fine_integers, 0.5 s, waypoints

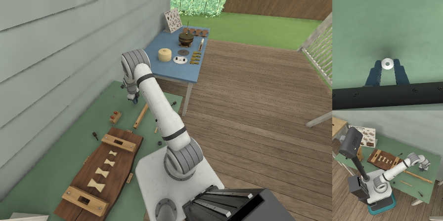R 670 61 37, 2 0 -100, 70 -71 1, 24. Base. Camera -11 116 777, 52 -27 -81, -46 -89 0
66959,6062,3672,29005,11871,261,2425,0,0,0

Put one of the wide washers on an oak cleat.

54890,20194,11274,29024,11887,179,37,24,2,-1
